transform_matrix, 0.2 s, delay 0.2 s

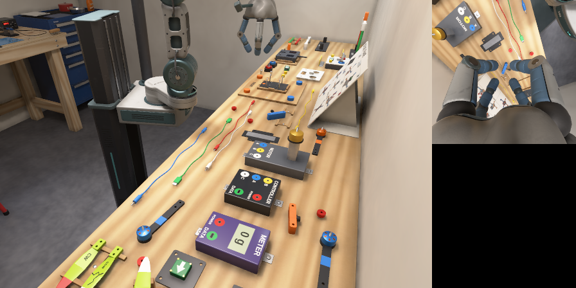R 447 -102 317, 0 0 -100, 2 100 0, 39, tips 0 -29 158, 29 0 157, 0 29 157, -29 0 157. Base. Camera 428 -1092 570, -10 83 -55, 99 13 1
matrix: -1.000 0.022 0.001 0.447 0.022 1.000 0.000 -0.102 -0.001 0.000 -1.000 0.317; gripper: 0.039; thumb: 0.000 -0.029 0.158; index: 0.029 0.000 0.157; middle: 0.000 0.029 0.157; ring: -0.029 0.000 0.157
base: 0.000 0.000 0.000

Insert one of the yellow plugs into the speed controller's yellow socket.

matrix: -0.984 0.178 0.030 0.489 0.178 0.984 0.004 -0.100 -0.028 0.009 -1.000 0.296; index: 0.030 0.000 0.157; middle: 0.000 0.030 0.157; ring: -0.030 0.000 0.157
base: 0.000 0.000 -0.001
